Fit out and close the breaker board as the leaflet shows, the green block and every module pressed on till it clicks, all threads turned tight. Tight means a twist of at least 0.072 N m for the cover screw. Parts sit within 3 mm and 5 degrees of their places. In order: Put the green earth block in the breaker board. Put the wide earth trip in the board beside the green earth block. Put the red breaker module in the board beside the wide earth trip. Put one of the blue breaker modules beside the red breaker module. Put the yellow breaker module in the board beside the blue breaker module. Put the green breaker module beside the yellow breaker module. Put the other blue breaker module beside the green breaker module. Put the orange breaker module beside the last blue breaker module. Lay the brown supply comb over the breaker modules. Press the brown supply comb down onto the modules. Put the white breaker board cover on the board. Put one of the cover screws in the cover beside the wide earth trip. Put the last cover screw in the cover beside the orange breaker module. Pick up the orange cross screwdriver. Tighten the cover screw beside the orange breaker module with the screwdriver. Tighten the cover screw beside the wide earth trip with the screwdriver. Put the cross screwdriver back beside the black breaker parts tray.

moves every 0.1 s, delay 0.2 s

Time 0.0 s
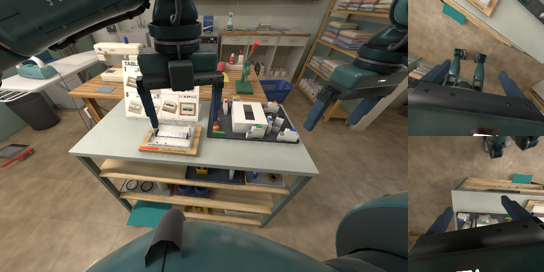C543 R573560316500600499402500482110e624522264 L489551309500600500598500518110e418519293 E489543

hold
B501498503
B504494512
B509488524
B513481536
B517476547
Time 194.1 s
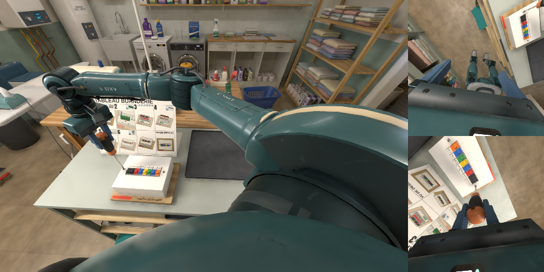C544 R412600335500600500459499409032e488549335 L414549256500600500571500570110e382514191 E455544

R503504502499559499500
R504504502499559499500
R504504501499559499500
R504504500500559499500
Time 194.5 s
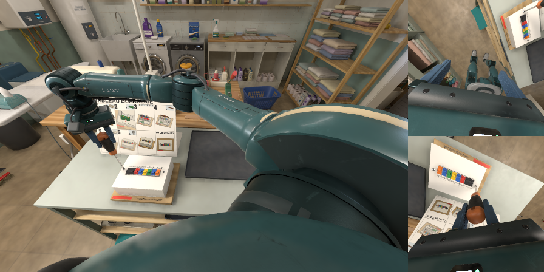C544 R413600336499600500405499468032e489551336 L414549256500600500571500570110e382514191 E455544

R503504499500559498500
R503504499499559498500
R503504498499559499500
R503504498499560499500
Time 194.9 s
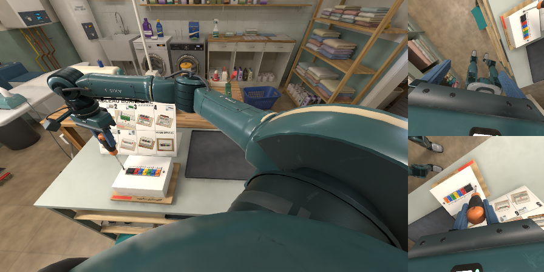C544 R414600336499600500414499552032e490552336 L414549256500600500571500570110e382514191 E455544

R502504498498559499500e498510498
R501504497498559499500e499509498
R501504497499559499500e498506498
R500504497499559499500
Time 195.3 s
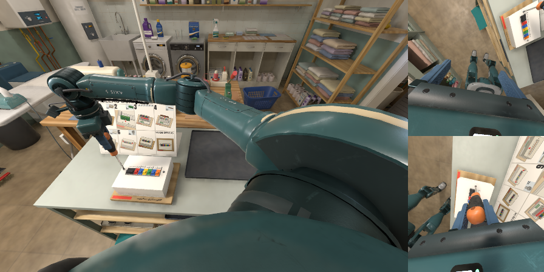C544 R414600335499600500484499599032e490554336 L414549256500600500571500570110e382514191 E455544

R499504497498559499500
R499504498498559499500
R498504498498559499500
R498504499498559499500
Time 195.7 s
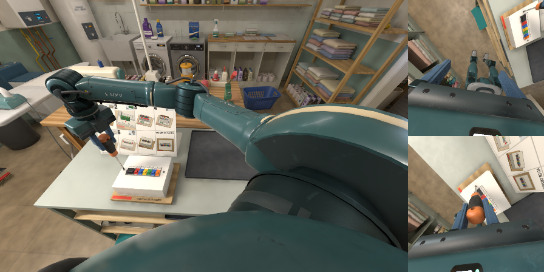C544 R414600334499600501565500576032e489556335 L414549256500600500571500570110e382514191 E455544

R498504499499559500500
R498504500499559500500
R498504500499555500500
R498499500499533500500
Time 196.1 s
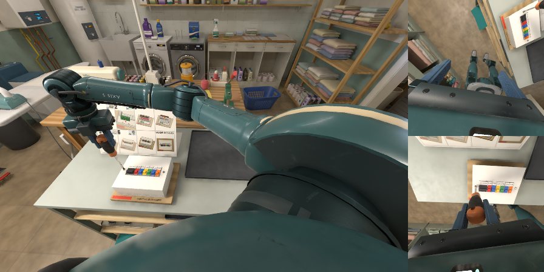C544 R413600333499600501600501499032e488557334 L414549256500600500571500570110e382514191 E455544

R499494500500504500500
R501493500500475500500
R503496499500454500500e501498502
R503500499500444500500
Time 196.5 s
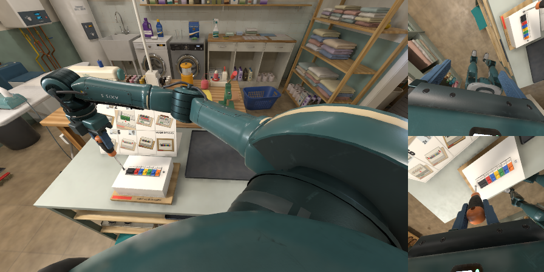C544 R413598333500600500597500477032e487556334 L414549256500600500571500570110e382514191 E455544

R502500500501442500500
R502499501501442500500
R502499501501443500500
R502500501500443500500
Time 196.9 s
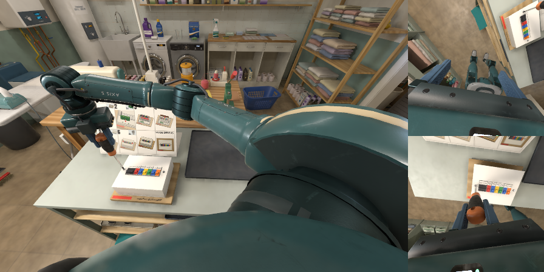C544 R414598333500600500582500557032e488555335 L414549256500600500571500570110e382514191 E455544

R502500502500442500500
R501500503500442500500
R500499503501443501500
R500500502501442501500
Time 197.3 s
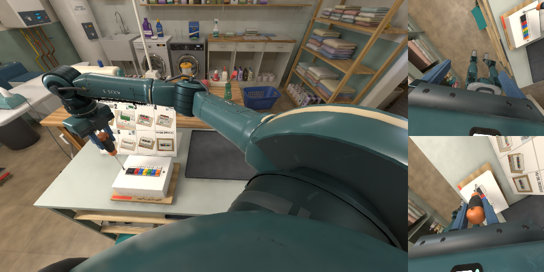C544 R414598334500600500521500598032e489553336 L414549256500600500571500570110e382514191 E455544

R500500502500442500500
R499500503500442500500
R498499502501442500500
R498499501501442500500
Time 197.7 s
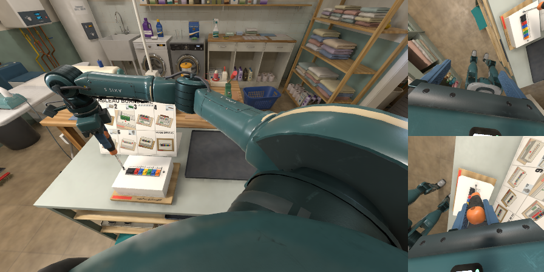C544 R414598335500600500440500580032e490551336 L414549256500600500571500570110e382514191 E455544

R498500501501442500500
R498500501500443500500
R498500500500443500500
R497499499501442500500
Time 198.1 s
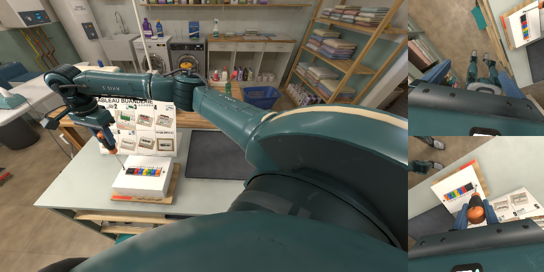C544 R414598336500600500400500506032e489549336 L414549256500600500571500570110e382514191 E455544

R497499499501442501500
R498499499501442500500
R499500499501446500500
R499500499500466500500
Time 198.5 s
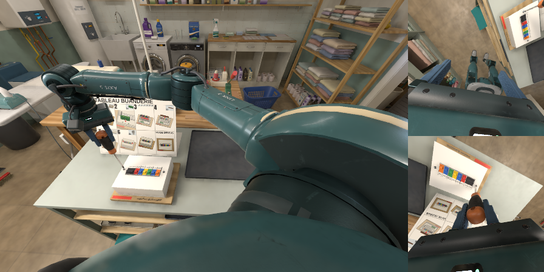C544 R412598335500600500430500429032e488548335 L414549256500600500571500570110e382514191 E455544

hold
R500500500500498500500
hold
hold
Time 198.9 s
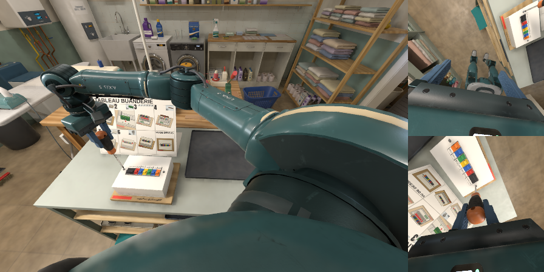C544 R412598335500600500464500407032e488548335 L414549256500600500571500570110e382514191 E455544

R500506500
R501510500500504500500
R501508501500524500500
R502504502499546499500
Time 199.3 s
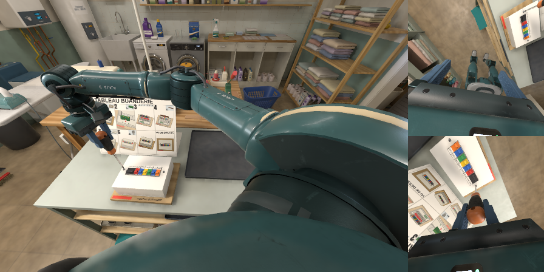C544 R412600335500600500464500407032e488549335 L414549256500600500571500570110e382514191 E455544

R502504502499557499500e502507500
R503504501499559499500e503507501
R503504501499559499500e503506501
R503504500499559499500e502507500
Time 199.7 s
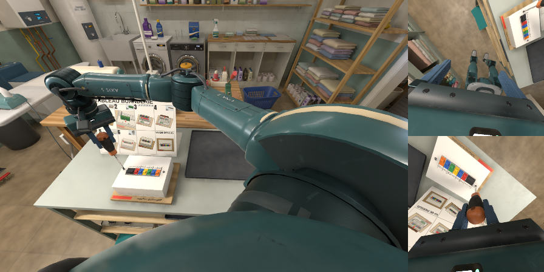C544 R413600336499600500414500449032e488550336 L414549256500600500571500570110e382514191 E455544

R503504499499559499500e503505501
R503504499499559499500e503505501
R503504499499559499500
R503504498499559499500
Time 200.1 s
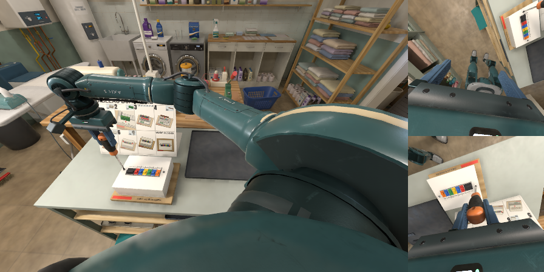C544 R413600336499600500405499532032e489552336 L414549256500600500571500570110e382514191 E455544

R502504498499559499500
R502504498499559499500
R501504498499559499500
R501504498499559499500
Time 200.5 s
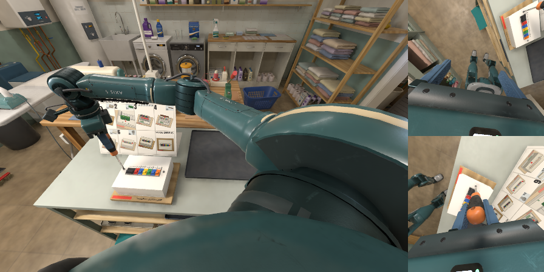C544 R414600335499600500463499593032e490553336 L414549256500600500571500570110e382514191 E455544

R500504498499559499500
R500504498499559499500
R499504498499559499500e497509496
R499504499499560499500
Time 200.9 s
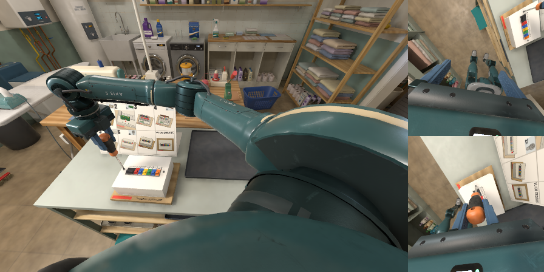C544 R414600334499600500547500588032e489555336 L414549256500600500571500570110e382514191 E455544

R498504499499559499500
R498504500499559499500
R498504500499559499500
R499503501499555500500
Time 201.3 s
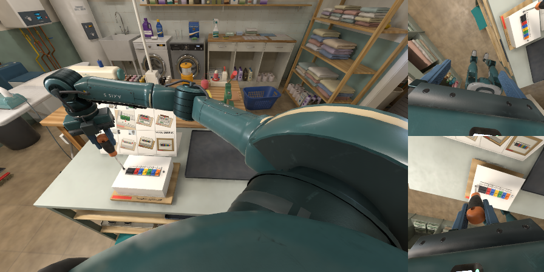C544 R413600333499600500598501521032e488557334 L414549256500600500571500570110e382514191 E455544

R500499500499532500500
R500494500500505499500
R501493499500475499500
R502496499501453500500
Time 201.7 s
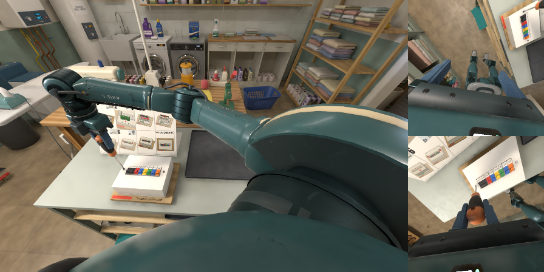C544 R413599333499600500592501462032e487558333 L414549256500600500571500570110e382514191 E455544

R503499500501444500500
R502500500500443500500
R502499501500443500500
R502499501501443500500
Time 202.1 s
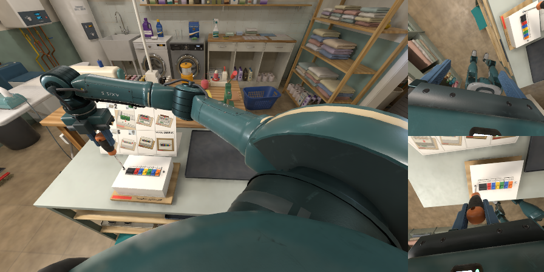C544 R414598333500600500596500528032e488555335 L414549256500600500571500570110e382514191 E455544

R502500502501442501500
R501500502500442500500
R500499502500443500500
R500500502501442500500
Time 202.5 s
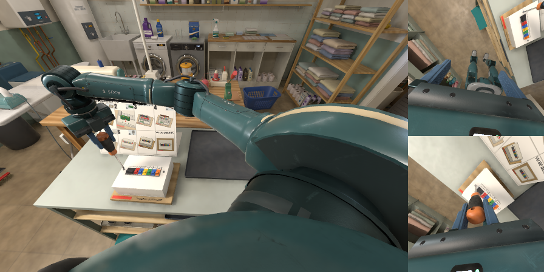C544 R414598334500600500541500591032e489553336 L414549256500600500571500570110e382514191 E455544

R500500502501442500500
R500500502500442500500
R499500502500442500500
R499499502501443501500
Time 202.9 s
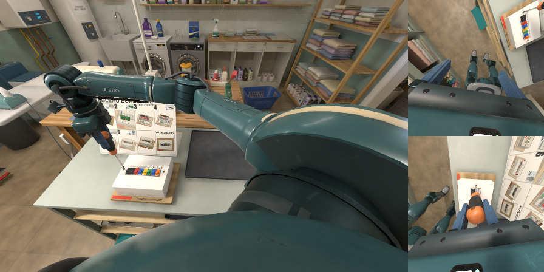C544 R414598335500600500458500591032e489551336 L414549256500600500571500570110e382514191 E455544

R498499501501443501500
R498500501500442500500
R497500501500442500500
R497500500501442500500
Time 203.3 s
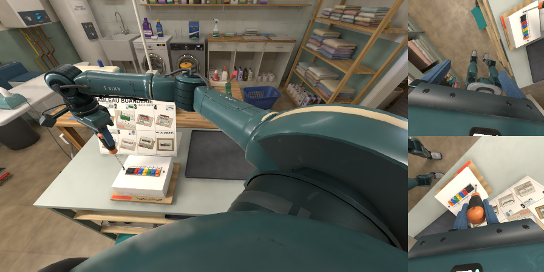C544 R414598335499600500404499528032e489550336 L414549256500600500571500570110e382514191 E455544

R498500499501442500500
R498499499501442500500
R498499499501442500500
R499500499501446500500
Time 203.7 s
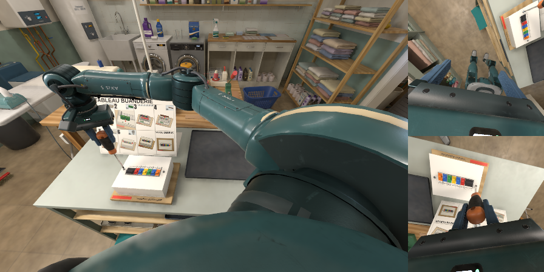C544 R413598335500600500417500445032e488548335 L414549256500600500571500570110e382514191 E455544

R500500499500467500500
R500500500500488500500
hold
hold
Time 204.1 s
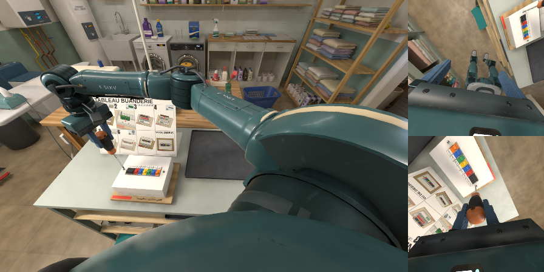C544 R412598335500600500464500407032e488548335 L414549256500600500571500570110e382514191 E455544

R499505500
R499510500500504500500
R501508500500524500500e501508500
R502504501499546500500e503508501
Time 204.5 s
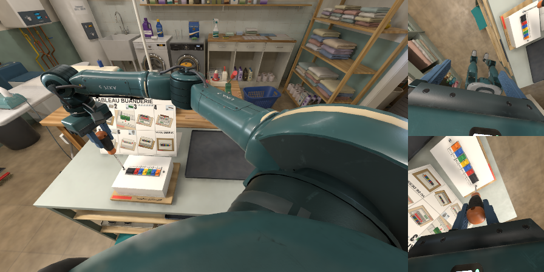C544 R412599335500600500464500407032e488549335 L414549256500600500571500570110e382514191 E455544

R503504502499557500500
R503504502499559499500
R503504501499559499500
R503504500499559499500
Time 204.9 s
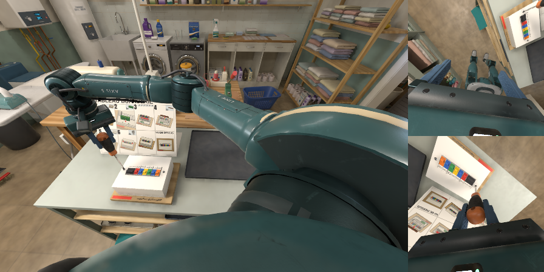C544 R413600336499600500414500449032e488551335 L414549256500600500571500570110e382514191 E455544

R504504499499559500500
R504504499499559500500
R503504499499559499500
R502504498499559499500
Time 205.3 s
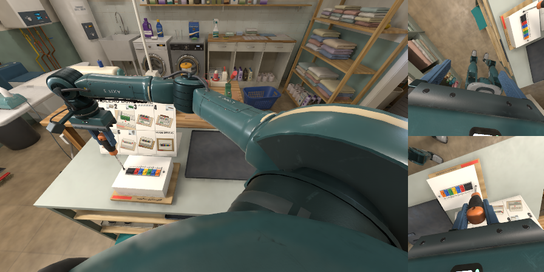C544 R414600335499600501405499532032e490552336 L414549256500600500571500570110e382514191 E455544

R502504497499559499500e501508499
R502504497499559499500e500510498
R501504498498560499500
R500504497498559499500
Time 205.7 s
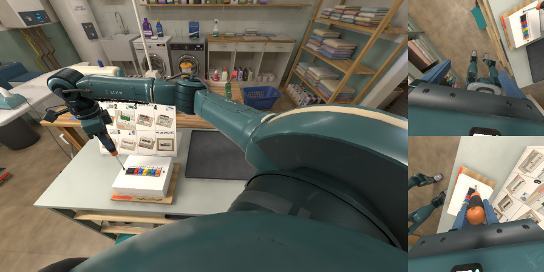C544 R414600335499600501463499593032e490554336 L414549256500600500571500570110e382514191 E455544

R500504497499559499500
R499504497499559499500
R499504498498559499500
R498504498499559500500
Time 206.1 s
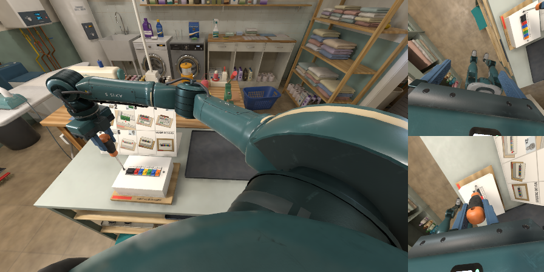C544 R414600334499600501548500588032e489556335 L414549256500600500571500570110e382514191 E455544

R498504499499559500500
R498504500499559500500
R498504501498559500500
R498503501499555500500
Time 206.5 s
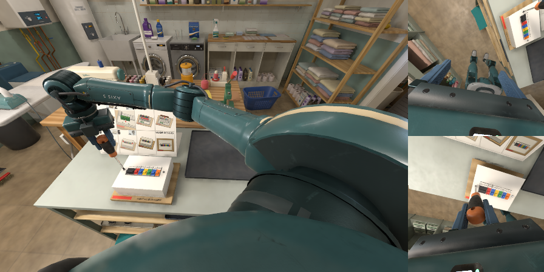C544 R413600333499600501598500521032e488558334 L414549256500600500571500570110e382514191 E455544

R499499500499532500500e496505497
R500494500500504500500
R501493499500475500500
R502495499500454500500
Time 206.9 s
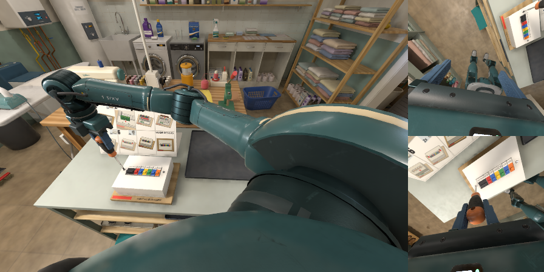C544 R413600333499600500592501462032e487559333 L414549256500600500571500570110e382514191 E455544

R503499500501444500500
R503500500501443500500
R502500500501443500500
R502500501500442500500
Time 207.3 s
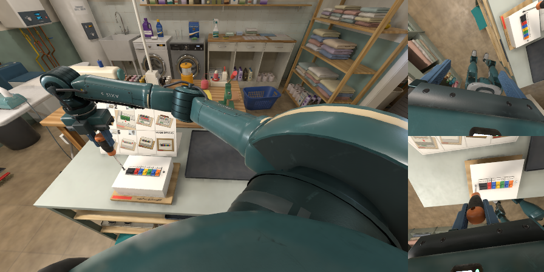C544 R413598333500600500596500528032e488556334 L414549256500600500571500570110e382514191 E455544

R502499502500442500500
R502499502501443500500
R501500502501442500500
R500500502500442500500
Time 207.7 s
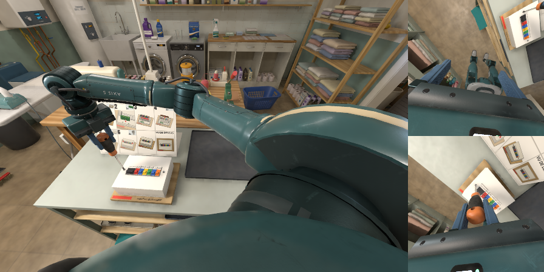C544 R414598334500600500541500591032e489554335 L414549256500600500571500570110e382514191 E455544

R500500503500442500500
R500500503501442501500
R499499502501442501500
R498499502501443500500
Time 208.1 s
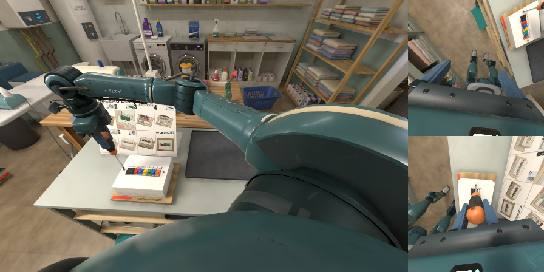C544 R415598335500600500458500591032e490552336 L414549256500600500571500570110e382514191 E455544

R498500501500443500500
R498500501500442500500
R498500501501442500500
R497499500501442500500
